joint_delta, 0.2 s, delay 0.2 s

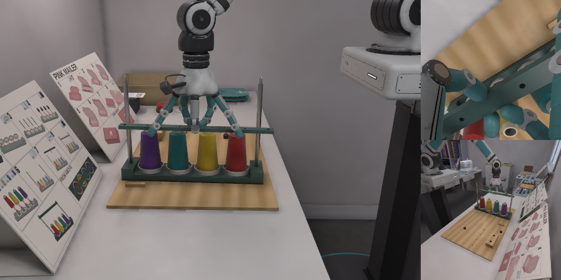R joints -19 38 99 0 43 111, 585 185 171, 0 0 -100, -4 -100 0, 23, tips 0 -20 132, 100 -33 140, 10 16 132, -10 16 132, -98 -32 140. Torso joints 729. Base. Camera 562 1058 471, -1 -94 -35, -100 1 1

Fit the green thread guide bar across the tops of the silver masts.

R542407501499593464485t500507494i500500500m498492495r501492496l507503504 B500500500
